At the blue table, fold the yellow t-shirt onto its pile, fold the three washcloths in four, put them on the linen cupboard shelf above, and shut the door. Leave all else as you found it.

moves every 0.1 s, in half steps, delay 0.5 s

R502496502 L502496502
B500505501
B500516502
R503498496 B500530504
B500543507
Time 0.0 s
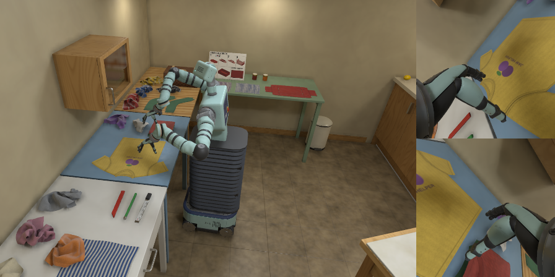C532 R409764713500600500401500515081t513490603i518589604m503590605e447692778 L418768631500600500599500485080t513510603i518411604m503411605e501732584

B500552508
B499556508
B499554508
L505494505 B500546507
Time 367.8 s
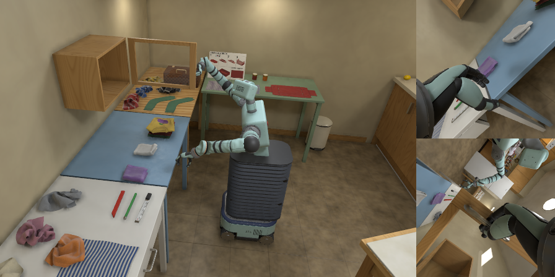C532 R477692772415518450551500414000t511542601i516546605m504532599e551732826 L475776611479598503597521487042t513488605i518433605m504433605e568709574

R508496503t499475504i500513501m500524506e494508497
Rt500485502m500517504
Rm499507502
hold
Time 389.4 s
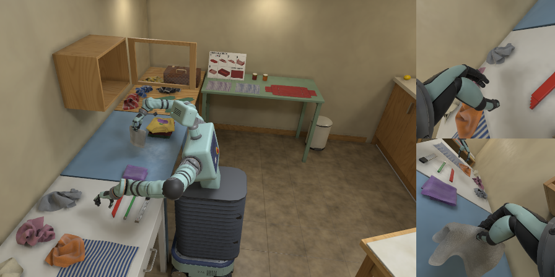C532 R389762685483597480441474423003t510526604i518541605m503542607e473743742 L382775521479598503597521486042t513488605i518433605m504433605e474710483

R490486499488524513500
R492484499488524513500
R492484501490524513500
R494482501490526513500
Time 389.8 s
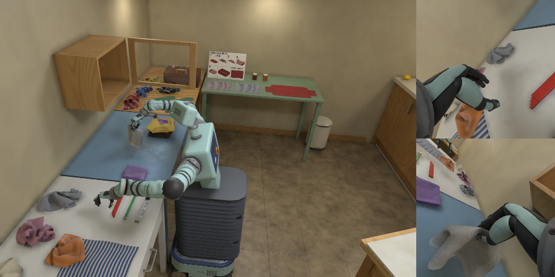C532 R385760684471593477432463437003t509526604i518541605m503543607e476742742 L382775521479598503597521486042t513488605i518433605m504433605e474710483

R496480499492526513500
R498476502494524513500
R497472506496526514500t510539479
R497466508496528514500
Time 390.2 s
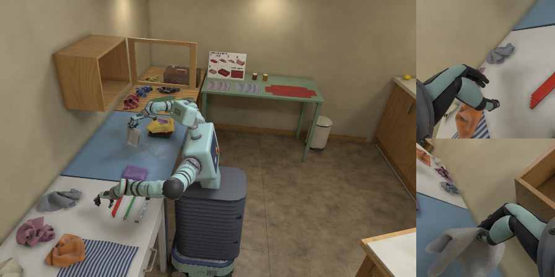C532 R382757683459588476426452454003t508527604i518541605m502544608e479740743 L382775521479598503597521486042t513488605i518433605m504433605e474710483

R499462508496528514500m503480488
R501458510496526514500
R500454512498526514500
R500450512498526514500
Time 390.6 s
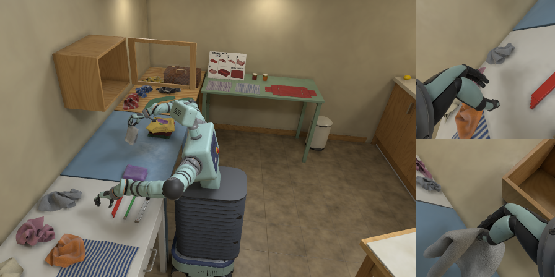C532 R380753684446582480424443470002t507527604i518540605m502544608e480740744 L382775521479598503597521486042t513488605i518433605m504433605e474710483

R500450512496526514500
R500448514498520512500i495475484
R499442520501514508500
R501436524499510506500
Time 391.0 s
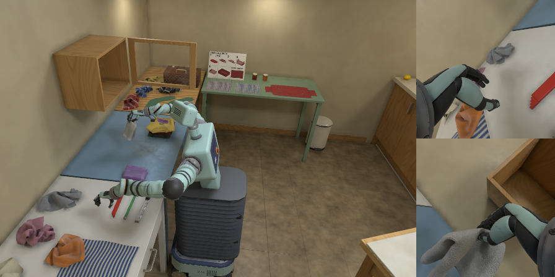C532 R379745686435575490425434488002t506528604i518540605m502545608e478746743 L382775521479598503597521486042t513488605i518433605m504433605e474710483

R502430529499508506500
R503426535501508506500
R503422535501508506500
R501420534501508506500
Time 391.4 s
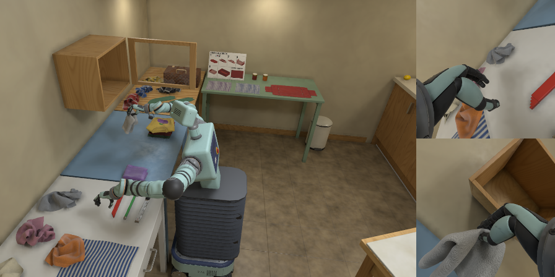C532 R379733690428569501431428501002t506528603i518539605m502545609e473747742 L382776521479598503597521486042t513488605i518433605m504433605e474710483

R501418536501506506500
R501420534499506506500
R502420533499506504500
R500416530
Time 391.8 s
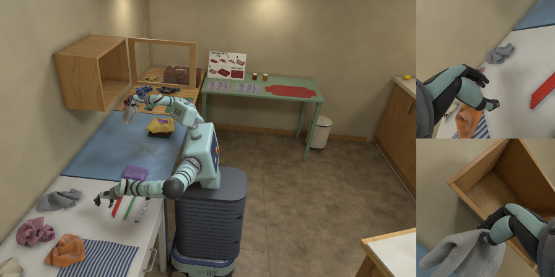C532 R378718697425566506434425505002t505528603i518539604m502545609e474739742 L382775521479598503597521486042t513488605i518433605m504433605e474710483

R500412528501500504500
R501416526
R499422526
R494440527
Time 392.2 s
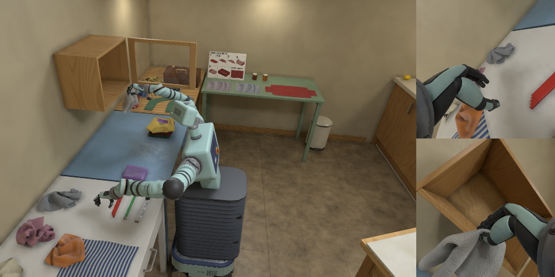C532 R378701704423563509437423509001t505528603i518539604m502545609e473732741 L382775521479598503597521486042t513488605i518433605m504433605e474710483

R488458527
R478472527
R466482526500500502500
R460488525
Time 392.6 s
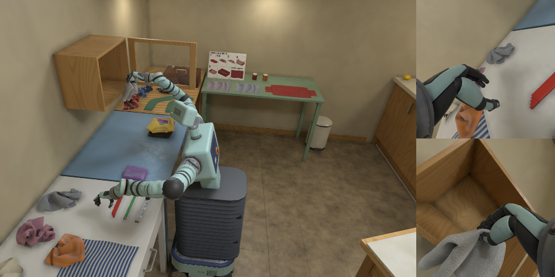C532 R377683711422562510438422508001t505528603i518539604m502545609e468726739 L382775521479598503597521486042t513488605i518433605m504433605e474710483

R461490521502498502500
R467492518
R476494513500500502500
R485496508
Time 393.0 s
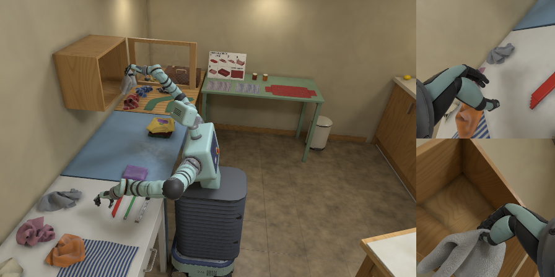C532 R373675717422562510438422508001t505528603i518539604m502545609e462723735 L382775521479598503597521486042t513488605i518433605m504433605e474710483

R493496505
R499496504
hold
hold
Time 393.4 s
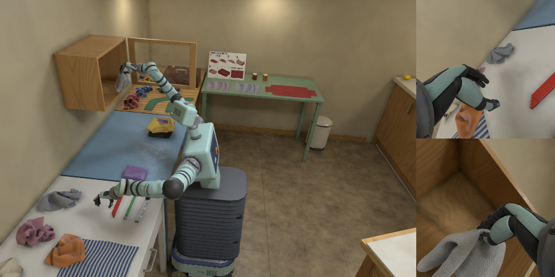C532 R364673721422562509439421507001t505528603i518539604m502545609e455723732 L382776521479598503597521486042t513488605i518433605m504433605e474710483

hold
hold
hold
hold
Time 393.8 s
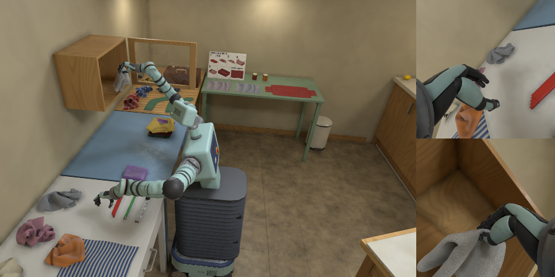C532 R362673722422562509439421508001t505528603i518539604m502545609e453723731 L382775521479598503597521486042t513488605i518433605m504433605e474709483

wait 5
R496494501
R487490504
R477488507
R469484508502500502500
R462486509
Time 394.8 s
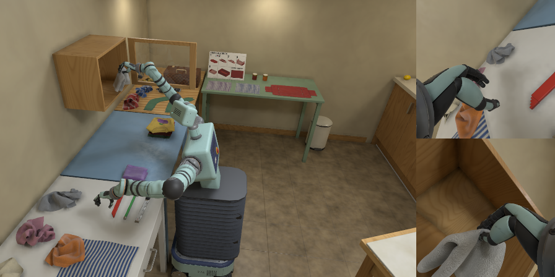C532 R362673722422562509439421508001t505528603i518539604m502545609e453723731 L382775521479598503597521486042t513488605i518433605m504433605e474710483

R460488509
R460490509501500504500
R461494507
R459498507
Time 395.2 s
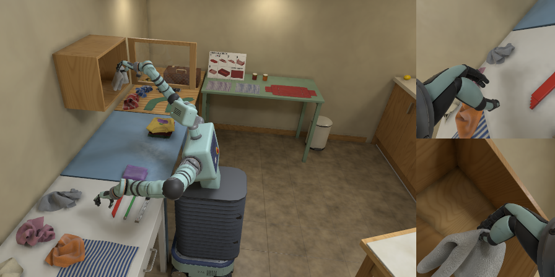C532 R358672723422562509439421507001t505528603i518539604m502545609e450722728 L382775521479598503597521486042t513488605i518433605m504433605e474710483

R459498507500502502500
R459498503
R463498503
R473498503
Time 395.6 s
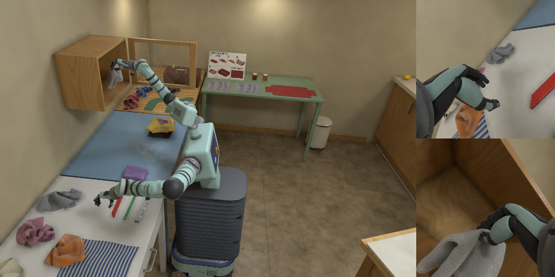C532 R348670725421560509440420506001t505528603i518539604m502545609e444719722 L382776521479598503597521486042t513488605i518433605m504433605e474709483

R484498500502500502500
hold
R502498502500502502500
hold
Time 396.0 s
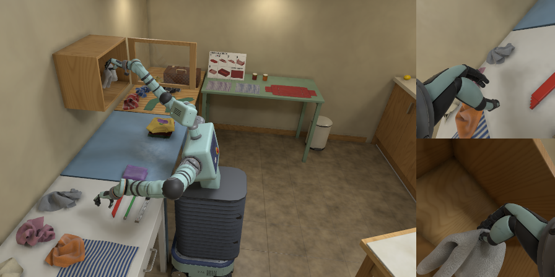C532 R338670726420560509441420507001t505528603i518539604m502545609e438715715 L382776521479598503597521486042t513488605i518433605m504433605e474709483

hold
hold
hold
R509496505 B500500502
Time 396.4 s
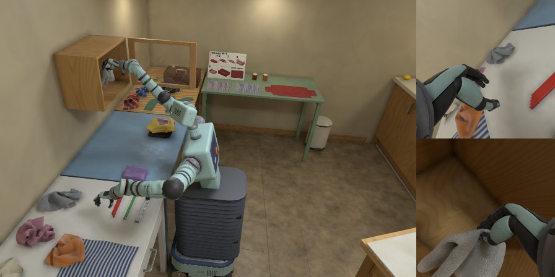C532 R335670727420559510441419506001t505528603i518539604m502545609e436713711 L382776521479598503597521486042t513488605i518433605m504433605e474709483

R515496512500502500500 B500499505
R520498519 B500499509
R525498527500504500500 B501499512
R530498532500506500500 B501498514
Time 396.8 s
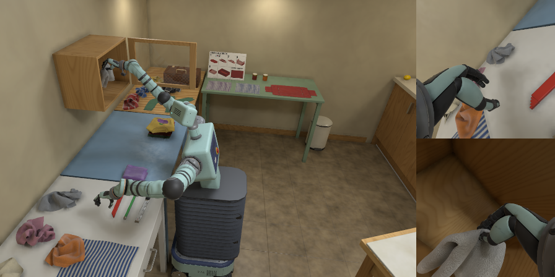C532 R335670727420559510442419507001t505528603i518539604m502545609e436713711 L382775521479598503597521486042t513488605i518433605m504433605e474709483

R533498539500508500500 B501498517
R537498543500508500500 B501498519
R539496543500508500500 B501497520
R540496546500508500500 B500497521
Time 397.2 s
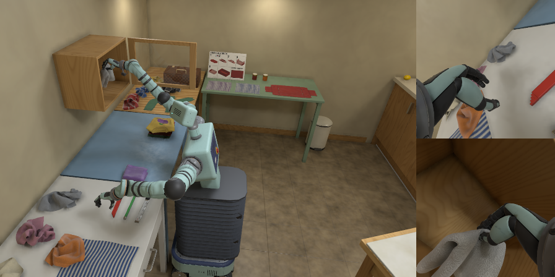C532 R335670727420559509442419506001t505528603i518539604m502545609e436714712 L384775519479598502597521488042t513488605i518433605m504433605e476709483

R540498548500508500500 B500497522
R541496544500508500500 B501498521
R537498541498508500500 B501498520
R531498536500508500500 B501498518
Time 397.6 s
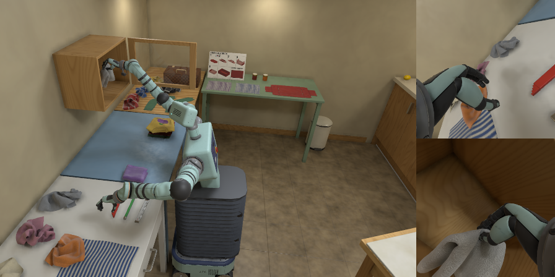C532 R335670727420559510442419507001t505528603i518539604m502545609e434716715 L388776513479598501598521493042t513488605i518433605m504433605e482709482

R530496534500506500500 B501498516
R526496530500506500500 B500498514
R521498523 B500498511
R516496516500502500500 B500499507
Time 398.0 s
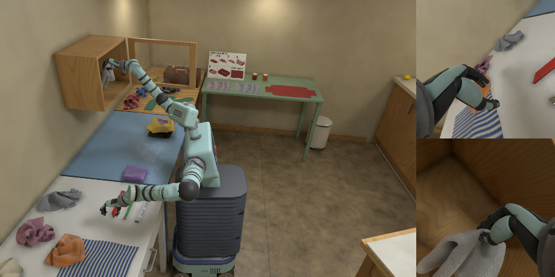C532 R335670727420559510442419507001t505528603i518539604m502545609e432718717 L395775506479598500598521499042t513488605i518433605m504433605e490709482

R507498507 B500500503
hold
hold
hold
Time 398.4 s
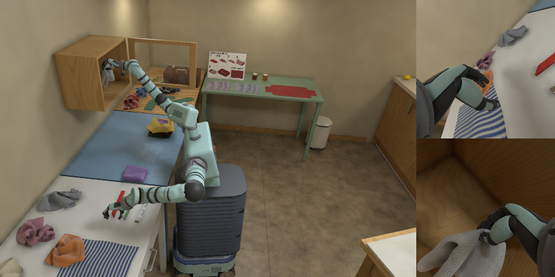C532 R334670726420559510442419507001t505528603i518539604m502545609e430719719 L399776502479598499598521504042t513488605i518433605m504433605e496709481

hold
hold
hold
hold
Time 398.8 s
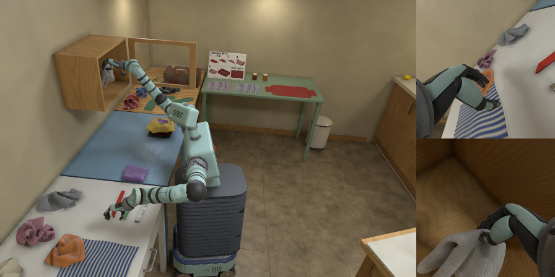C532 R335670726420559509441419506001t505528603i518539604m502545609e430720719 L400776501479598499598521505042t513488605i518433605m504433605e498710481

hold
hold
hold
hold
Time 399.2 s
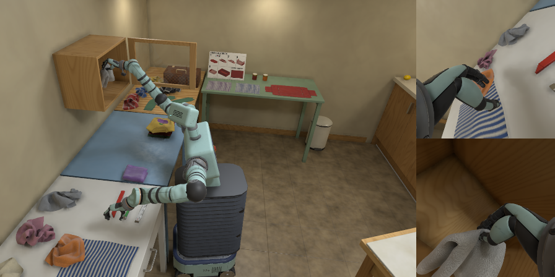C532 R335670726420559509441419506001t505528603i518539604m502545609e430720719 L400775501479598499598521505042t513488605i518433605m504433605e498709481

hold
hold
hold
hold
hold
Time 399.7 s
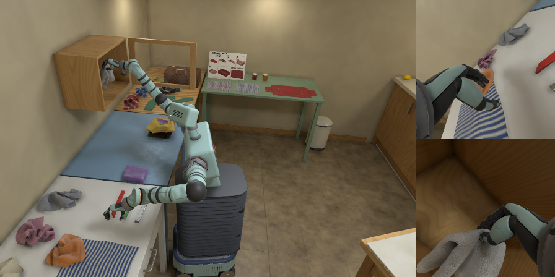C532 R335670726420559509441419506001t505528603i518539604m502545609e430720719 L400775501479598499598521505042t513488605i518433605m504433605e498710481

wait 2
R498498502
R490500503
R482500502500500502500
R473500503
R471502504
R471502502502502502500
R471502504501502504500
R471502504
R469502504500500502500
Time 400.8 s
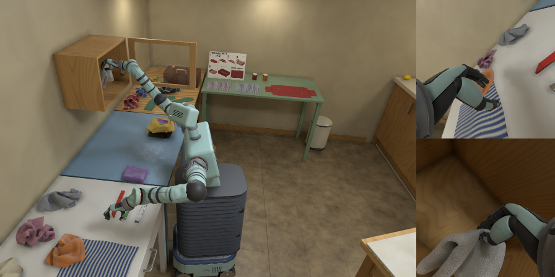C532 R332671727419559509442419507001t505528603i518539604m502545609e428719717 L400775501479598499598521505042t513488605i518433605m504433605e498710481

R471502504500500502500
R479500503
R490500501
R498498500500500502500
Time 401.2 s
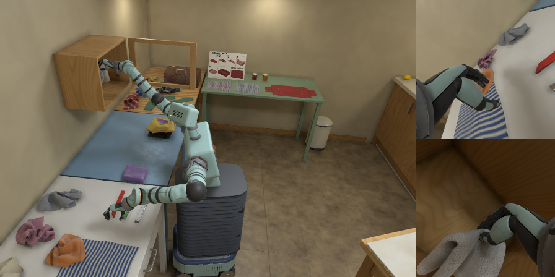C532 R325672728419557510443418506001t505528603i518539604m502545609e425717712 L400775501479598499598521505042t513488605i518433605m504433605e498709481

hold
hold
hold
hold
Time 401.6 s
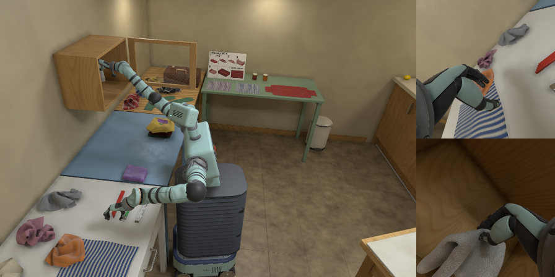C532 R318673729418557509444418506001t505528603i518539604m502545609e422711705 L400776501479598499598521505042t513488605i518433605m504433605e498709481

hold
R506498499
hold
R506498499
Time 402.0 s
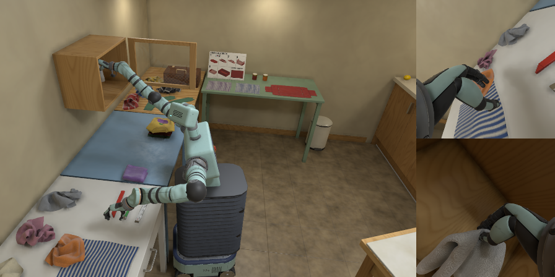C532 R317673729418556509444417506001t505528603i518539604m502545609e421710703 L400775501479598499598521505042t513488605i518433605m504433605e498709481

hold
hold
hold
hold
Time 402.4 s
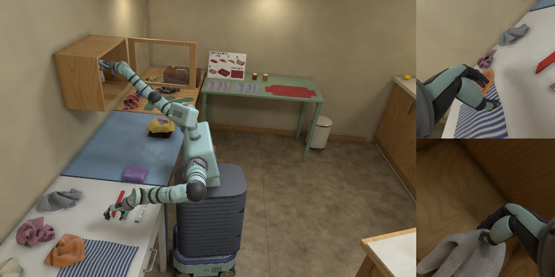C532 R317673729418556509444417506001t505528603i518539604m502545609e421710704 L400775501479598499598521505042t513488605i518433605m504433605e498709481

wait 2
R506500499
R508502499
R510506499
R512510498500500500500
R516514498500500498500
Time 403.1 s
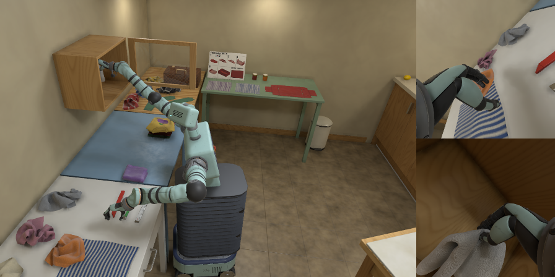C532 R317673729418556509444417506001t505528603i518539604m502545609e421711704 L400775501479598499598521505042t513488605i518433605m504433605e498709481

R520516499
R525518497500500498500
R529518498
R529518498499500496500
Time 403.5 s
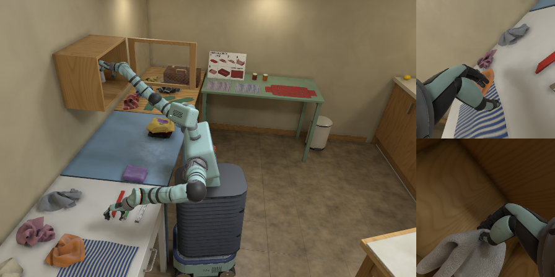C532 R318674728418556509444417507001t505528603i518539604m502545609e422713706 L400775501479598499598521505042t513488605i518433605m504433605e498709481

R529518498
R529516496
R529516496500500498500
R529518498501500496500
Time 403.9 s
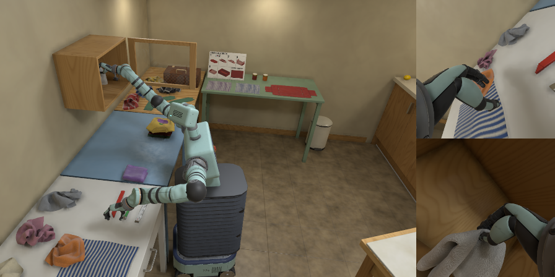C532 R322679728419557510443418506001t505528603i518539604m502545609e424721713 L400775501479598499598521505042t513488605i518433605m504433605e498709481

R527518497499498496500
R527518497
R527520497500500498500
R527520497501500496500
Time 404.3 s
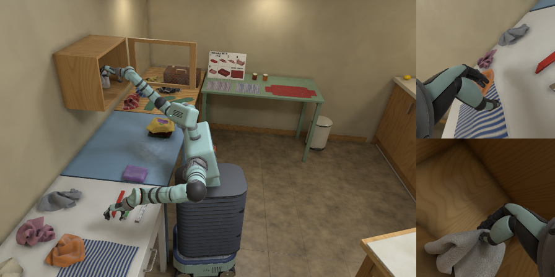C532 R328683727420559510442419507001t505528603i518539604m502545609e429727720 L400775501479598499598521505042t513488605i518433605m504433605e498709481

R527518497
R525520497e528506520
R524522499498500498500e532502520
R524520499499500496500
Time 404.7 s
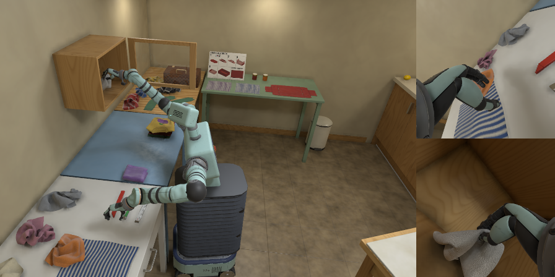C532 R333688727421560509440420507001t505528603i518538604m502545609e434730726 L400775501479598499598521505042t513488605i518433605m504433605e498709481

R525520497
R525520497501500496500
R522522499
R522520499498498498500
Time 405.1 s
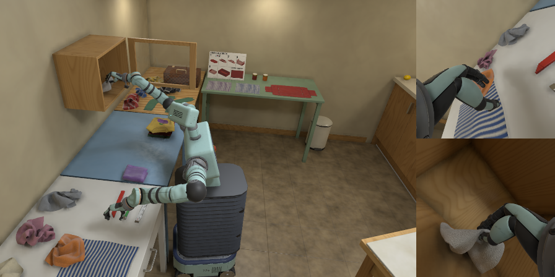C532 R338693726422562510439421507001t505528603i518538604m502545609e441732731 L400775501479598499598521505042t513488605i518433605m504433605e498710481

R520518499499498496500
R516516498
R512512498
R510506499500500498500
